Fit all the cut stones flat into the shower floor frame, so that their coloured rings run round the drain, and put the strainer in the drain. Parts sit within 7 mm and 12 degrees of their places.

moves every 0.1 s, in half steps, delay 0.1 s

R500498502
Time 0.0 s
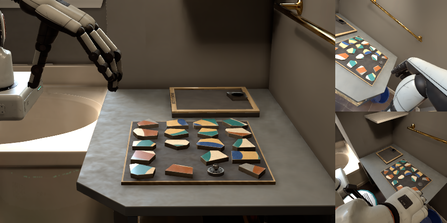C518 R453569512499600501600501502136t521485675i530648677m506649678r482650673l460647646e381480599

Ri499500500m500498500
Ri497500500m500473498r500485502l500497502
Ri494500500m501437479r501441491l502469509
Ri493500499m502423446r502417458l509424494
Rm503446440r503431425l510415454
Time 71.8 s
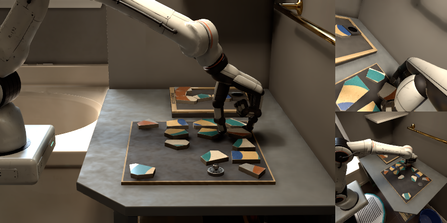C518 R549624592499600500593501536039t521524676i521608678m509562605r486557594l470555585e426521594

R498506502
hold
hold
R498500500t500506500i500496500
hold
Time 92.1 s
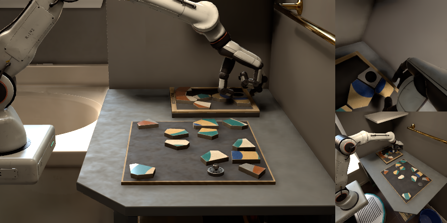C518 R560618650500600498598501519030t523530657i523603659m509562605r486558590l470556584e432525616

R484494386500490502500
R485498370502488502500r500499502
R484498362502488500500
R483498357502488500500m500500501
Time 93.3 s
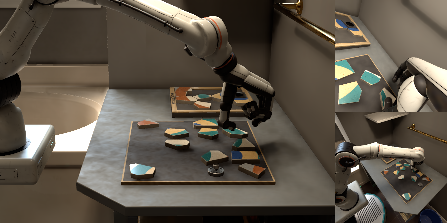C518 R551619570499600500589501545031t523530657i523603659m509562606r486557593l470556584e430526584

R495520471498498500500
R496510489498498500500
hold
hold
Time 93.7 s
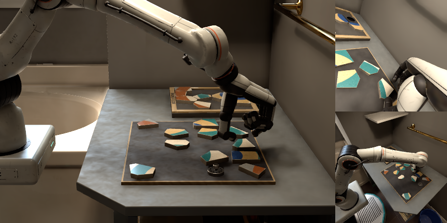C518 R550622566499600500589501546031t523530657i523603659m509562606r486557593l470556584e431527582

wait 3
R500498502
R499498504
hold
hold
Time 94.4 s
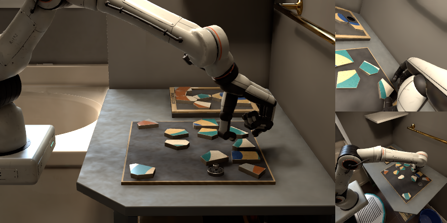C518 R550622566499600500589501546031t523530657i523603659m509562606r486557593l470556584e432527583

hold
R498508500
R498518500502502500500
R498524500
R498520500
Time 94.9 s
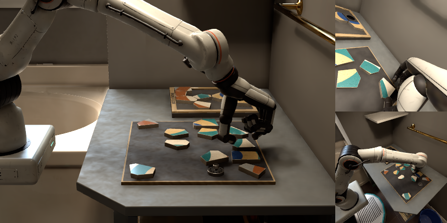C518 R550626566499600500589501545031t523530657i523603659m509562606r486557593l470556584e432528582

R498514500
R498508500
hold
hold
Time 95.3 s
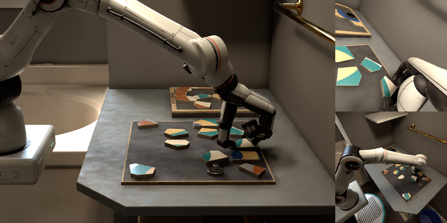C518 R550628566499600500589501545031t523530657i523603659m509562606r486557593l470556584e433529582

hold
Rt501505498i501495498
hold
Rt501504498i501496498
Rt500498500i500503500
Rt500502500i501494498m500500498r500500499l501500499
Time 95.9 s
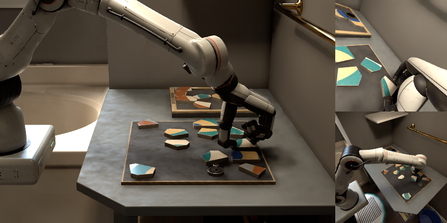C518 R550628566499600500589501545025t523534655i524599657m509562606r486557593l470556584e433529582

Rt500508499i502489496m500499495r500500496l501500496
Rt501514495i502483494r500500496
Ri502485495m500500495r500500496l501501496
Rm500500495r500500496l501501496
